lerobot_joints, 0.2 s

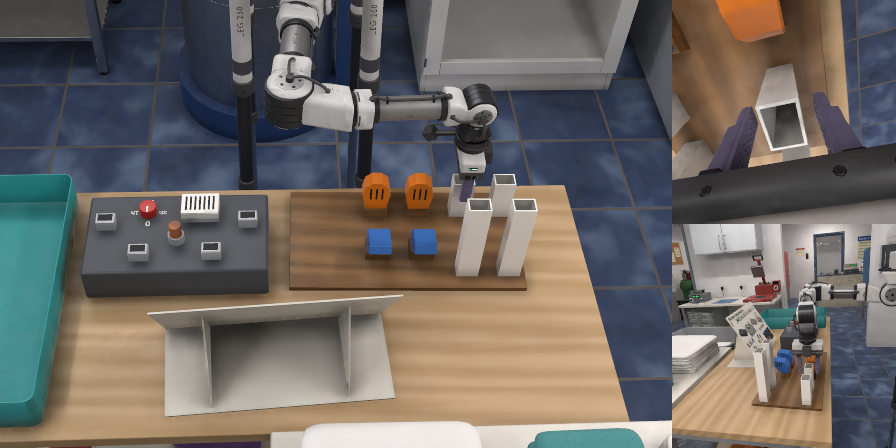R joints 14 92 -93 109 91 -87 7, 602 307 94, 0 0 -100, -100 4 0, 54. Torso joints 685. Base. Camera 1937 -79 1541, -65 6 -76, 6 100 3
{"j1.pos": 14.2, "j2.pos": 92.2, "j3.pos": -92.7, "j4.pos": 109.0, "j5.pos": 91.4, "j6.pos": -86.8, "j7.pos": 7.0, "grip.pos": 49, "t1.pos": 685.0, "forward.pos": 0.0, "left.pos": 0.0, "turn_left.pos": 0.0}

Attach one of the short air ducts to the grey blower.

{"j1.pos": 14.2, "j2.pos": 91.5, "j3.pos": -93.4, "j4.pos": 109.1, "j5.pos": 90.5, "j6.pos": -86.3, "j7.pos": 7.1, "grip.pos": 49, "t1.pos": 685.0, "forward.pos": 0.0, "left.pos": 0.0, "turn_left.pos": 0.0}
